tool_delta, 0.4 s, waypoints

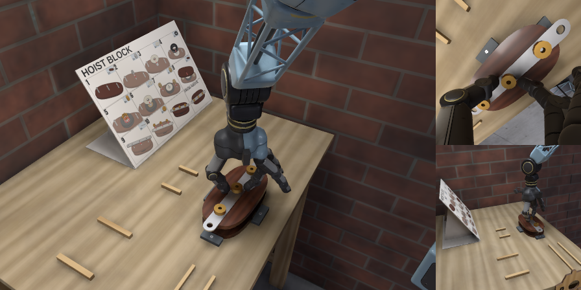R 55 612 613, -1 100 1, 99 1 15, 32, tips 0 -29 176, 30 112 166, 0 27 179, -30 112 167. Camera 688, 1 63 78, 100 -2 0

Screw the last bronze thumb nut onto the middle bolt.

R500500499501500417501t500500500i500512491m500500500r500512491
